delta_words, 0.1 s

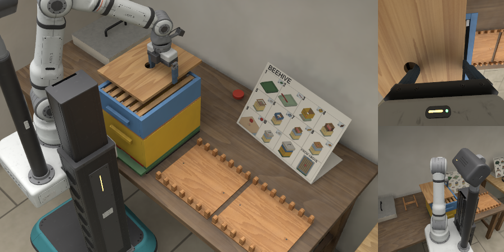R -92 1217 1399, 1 100 0, 73 -1 -68, 105. Base. Camera 1552, 0 73 68, 100 0 0

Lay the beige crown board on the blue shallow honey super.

R left 2 down 3 near 45 tipaway 0 close 10 B500500500
